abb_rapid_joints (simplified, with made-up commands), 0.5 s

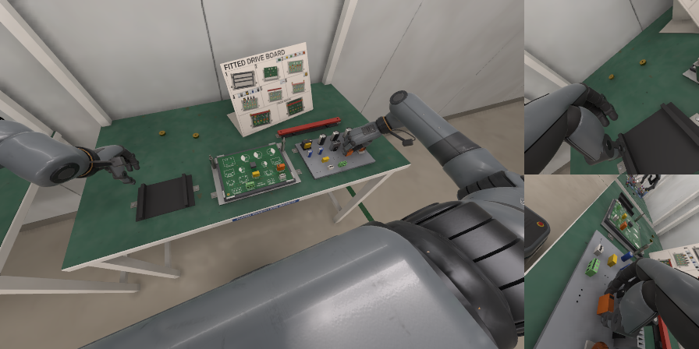R joints -4 70 6 79 109 -79 -96, 442 -545 24, 18 -2 -98, 26 96 3, 10, tips 14 28 123, 25 65 124, 6 44 68, -13 41 60. L joints 67 91 -71 117 -113 51 -129, 527 229 150, 1 0 -100, -100 6 -1, 35, tips 17 -21 124, 26 -72 125, 6 -72 125, -13 -40 66. Torso joints 648. Base. Head -21 56. Camera 116 -25 578, 52 -20 -83, -36 -93 0
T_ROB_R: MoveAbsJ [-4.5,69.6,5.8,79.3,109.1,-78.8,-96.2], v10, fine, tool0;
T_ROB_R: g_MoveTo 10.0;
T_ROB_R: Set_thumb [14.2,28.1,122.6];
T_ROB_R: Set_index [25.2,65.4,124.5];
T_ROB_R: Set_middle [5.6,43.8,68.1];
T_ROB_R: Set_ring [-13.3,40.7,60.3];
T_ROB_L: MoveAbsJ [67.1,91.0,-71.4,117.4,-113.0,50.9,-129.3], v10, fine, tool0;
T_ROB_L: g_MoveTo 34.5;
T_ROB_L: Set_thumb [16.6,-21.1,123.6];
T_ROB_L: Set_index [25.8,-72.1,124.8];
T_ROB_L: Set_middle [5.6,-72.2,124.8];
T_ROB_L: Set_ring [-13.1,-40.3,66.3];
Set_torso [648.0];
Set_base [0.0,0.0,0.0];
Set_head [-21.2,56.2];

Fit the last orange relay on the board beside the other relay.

T_ROB_R: MoveAbsJ [-10.5,74.1,11.3,90.4,112.2,-76.8,-88.0], v150, fine, tool0;
T_ROB_R: g_MoveTo 0.0;
T_ROB_R: Set_thumb [20.1,48.5,115.9];
T_ROB_R: Set_index [23.2,42.4,115.5];
T_ROB_R: Set_middle [5.6,44.8,63.2];
T_ROB_R: Set_ring [-13.3,41.7,57.3];
T_ROB_L: MoveAbsJ [67.1,91.0,-71.4,117.3,-112.8,50.9,-129.4], v10, fine, tool0;
T_ROB_L: Set_thumb [16.7,-21.7,123.6];
T_ROB_L: Set_index [26.2,-71.6,124.8];
T_ROB_L: Set_middle [5.6,-71.4,124.7];
T_ROB_L: Set_ring [-13.2,-40.3,66.4];
Set_torso [647.1];
